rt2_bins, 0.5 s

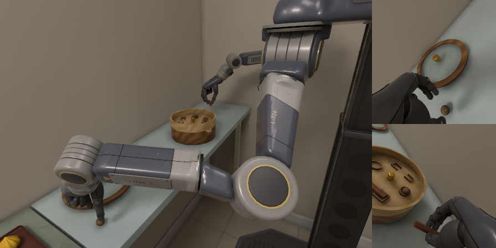R 489 -234 120, 4 1 -100, 89 45 4, 8, tips 15 34 125, 24 55 126, 7 58 125, -10 43 56, -22 42 51. L 452 518 53, 0 0 -100, -95 32 0, 42, tips 15 -18 125, 24 -76 125, 6 -75 125, -10 -40 66, -21 -39 59. Base. Camera 30 731 448, 50 -78 -39, -85 -52 -5

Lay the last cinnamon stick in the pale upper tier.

0 154 219 138 130 126 113 255 128 128 128 128 128 128 128 128 128 128 128 128 128 128 128 128 128 128 128 128 128 144 128 128 128 128 128 128 128 128 128 128 128 128 128 128 128 128 128 128
